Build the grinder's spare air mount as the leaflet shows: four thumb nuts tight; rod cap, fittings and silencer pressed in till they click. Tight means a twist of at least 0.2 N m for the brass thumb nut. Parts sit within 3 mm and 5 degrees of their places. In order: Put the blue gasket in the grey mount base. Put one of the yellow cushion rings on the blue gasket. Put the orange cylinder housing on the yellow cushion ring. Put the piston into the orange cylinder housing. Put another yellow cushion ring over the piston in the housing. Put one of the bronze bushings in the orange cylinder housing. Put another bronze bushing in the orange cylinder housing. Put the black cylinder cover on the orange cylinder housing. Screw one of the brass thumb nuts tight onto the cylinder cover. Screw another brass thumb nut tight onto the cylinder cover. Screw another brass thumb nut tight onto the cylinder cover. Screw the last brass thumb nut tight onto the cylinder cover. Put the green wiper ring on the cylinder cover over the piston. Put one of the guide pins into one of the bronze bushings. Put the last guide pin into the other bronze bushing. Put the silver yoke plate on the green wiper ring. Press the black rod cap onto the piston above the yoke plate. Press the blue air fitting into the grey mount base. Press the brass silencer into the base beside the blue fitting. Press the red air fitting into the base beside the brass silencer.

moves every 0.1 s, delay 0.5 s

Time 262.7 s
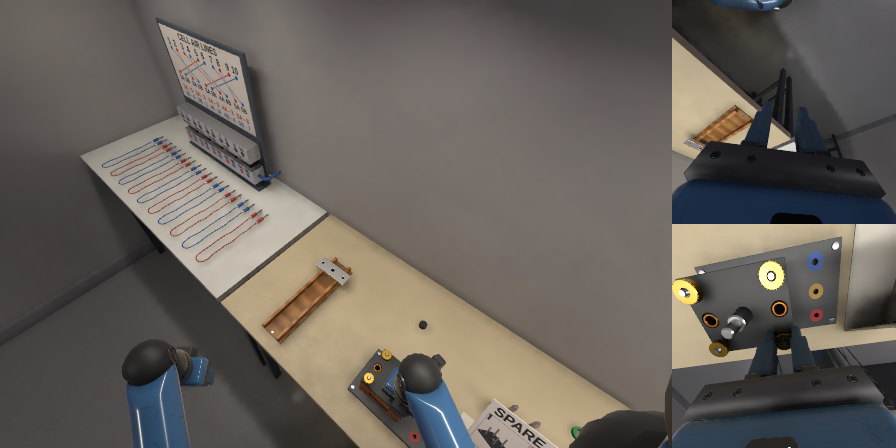C548 R538711295500600500569500427023e562651219 L423694307501598518400501501034e451655223

R499500501500552500500
R499500502500551500500
R499500502500551500500
R500500502500552500500
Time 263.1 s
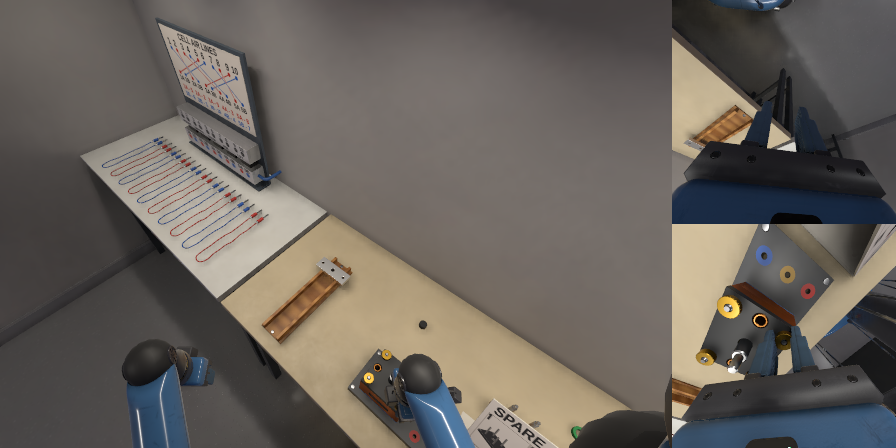C548 R538711295500600500497500400022e562651219 L423694307501598518400501501034e451655224

R500500502500551500500
R500500502500551500500
R500500502500552500500
R500500502500552500500
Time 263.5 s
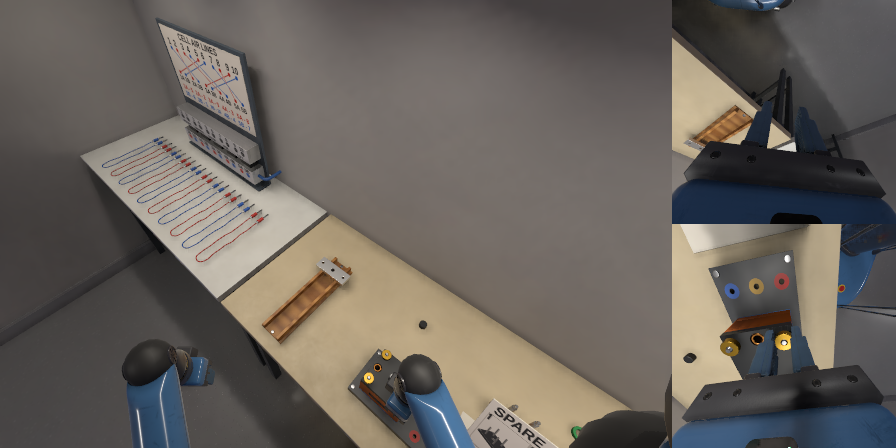C548 R538711295500600500427500432022e562651219 L423694307501598518400501501034e451655224

R500500502500551500500
R501500502500551500500
R501500502500551500500
R501500502500551500500
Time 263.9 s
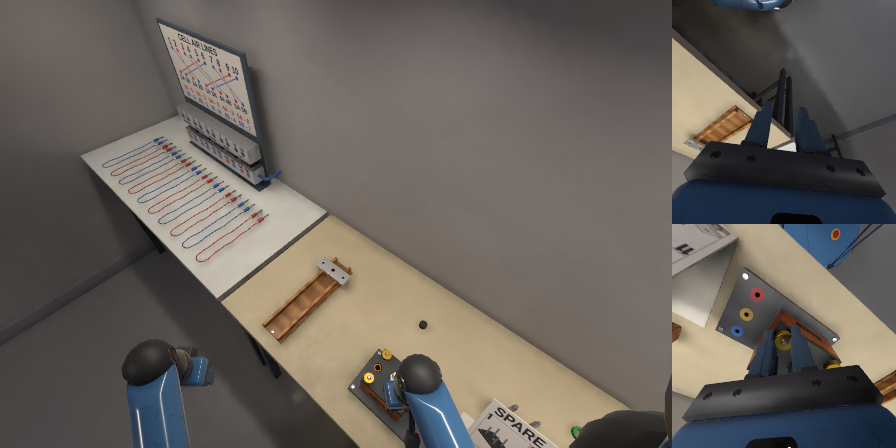C548 R538711295500600500400500503022e562651219 L424694307501598518400501501034e451655224

R501500502500552500500
R501500502500551500500
R501500502500551500500
R502500501500551500500
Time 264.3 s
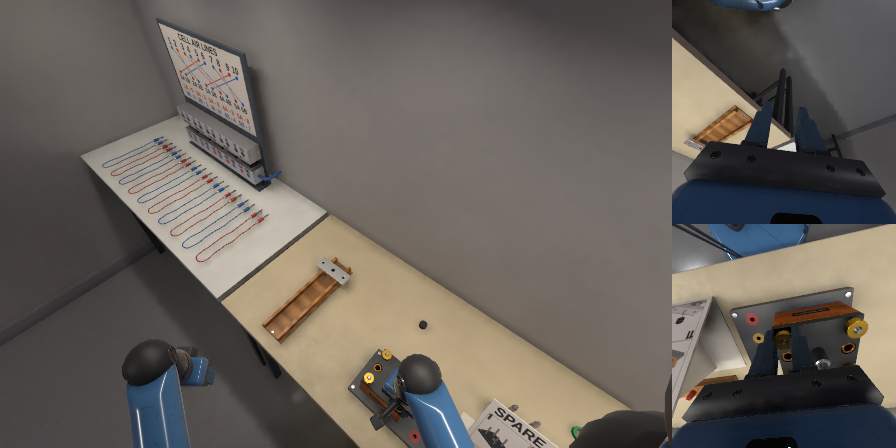C548 R538712295500600500432500574022e562651219 L424694307501598518400501501034e451655224

R502500501500552500500
R501500501500549499514
R501500501500537500512
R501500500500523500500
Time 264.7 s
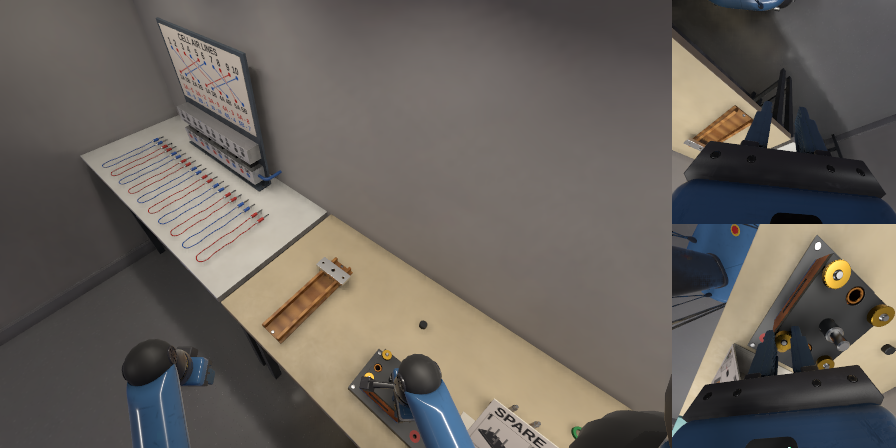C548 R538712295499600500504500600022e562651219 L424694307501598518400501501034e451655224

R501500500500511500500
hold
hold
hold
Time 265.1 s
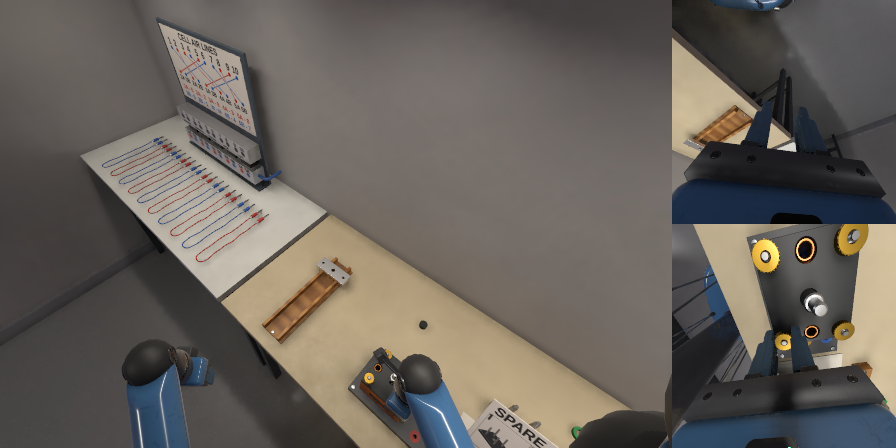C548 R538712295500600500573500569022e563651219 L424694307501598518400501501034e451655224

hold
hold
R500500500500491500500
R500500500500481500500
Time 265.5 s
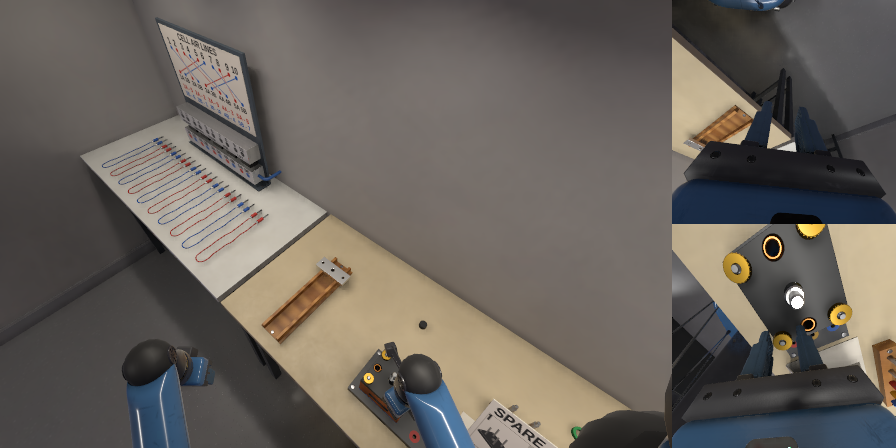C548 R538712295500600500586500551034e562651219 L423694307501598518400501501034e451655223

R500500500500467500500
R500499500500455500500
R500499500500450500500
R500500500500449500500
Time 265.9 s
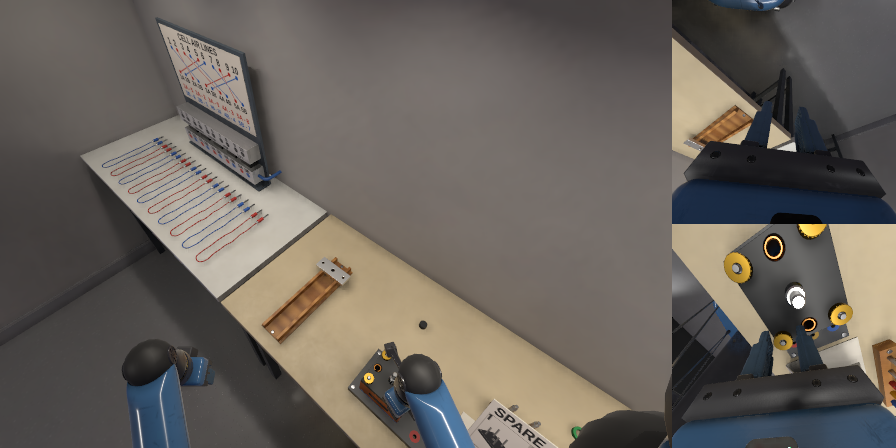C548 R538712295500600500585500553034e562651219 L423694307501598518400501501034e451655223

R500500500500449500500
R500500500500448500500
R500500500500449500500
R500500500500449500500
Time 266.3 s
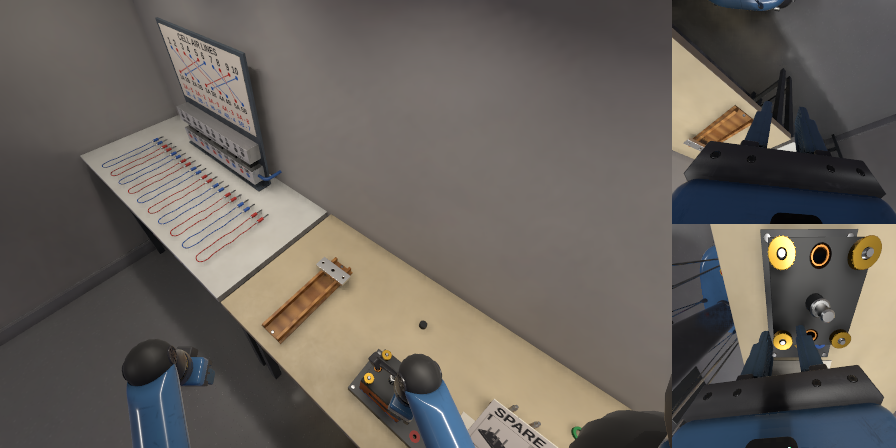C548 R538712295500600500544500590034e562651219 L424694307501598518400501501034e451655223

R500500500500448500500
R500500500500449500500
R500499500500449500500
R500499500500449500500
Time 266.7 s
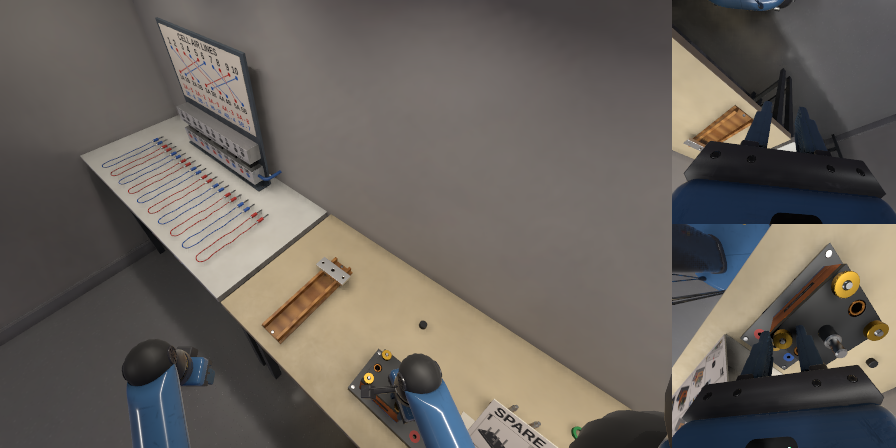C548 R538712295500600500467500594034e562651219 L423694307501598518400501501034e451655223

R500500500500449500500
R500500500500449500500
R500500500500448500500
R500500500500448500500
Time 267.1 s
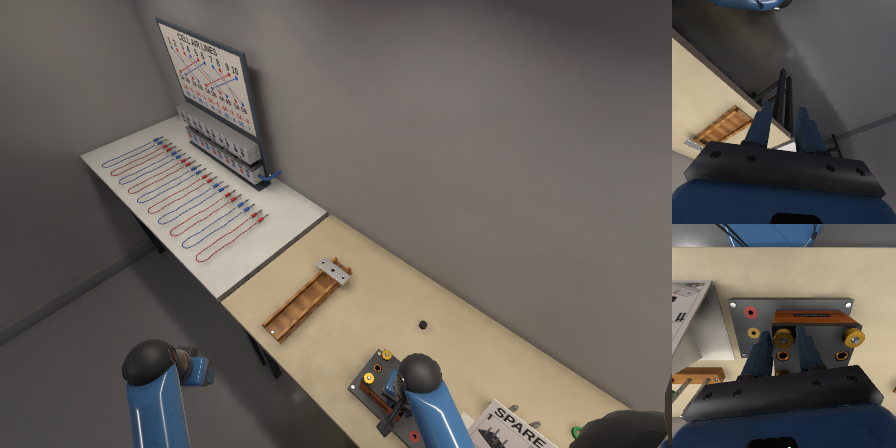C548 R538712295500600500410500543034e562651219 L423694307501598518400501501034e451655223

R500500500500449500500
R500499500500449500500
R500499500500449500500
R500500500500449500500
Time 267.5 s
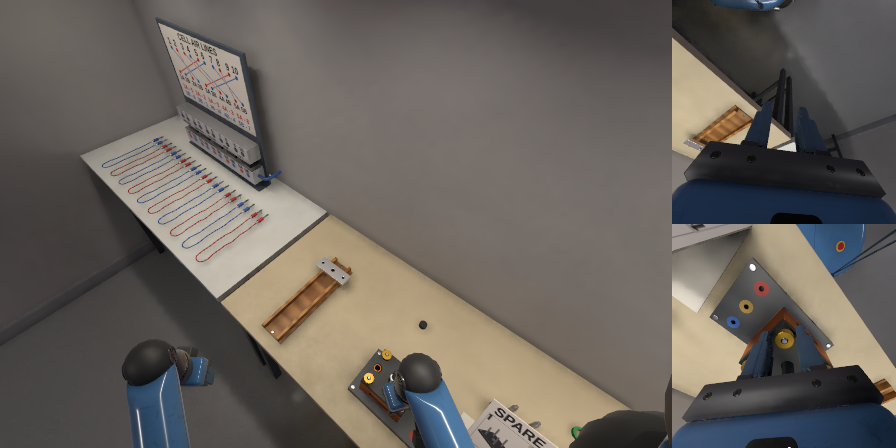C548 R538712295500600500406500467034e562651219 L423694307501598518400501501034e451655223

R500500500500449500500
R500500500501449500500
R500500500501448500500
R500500499500448500500
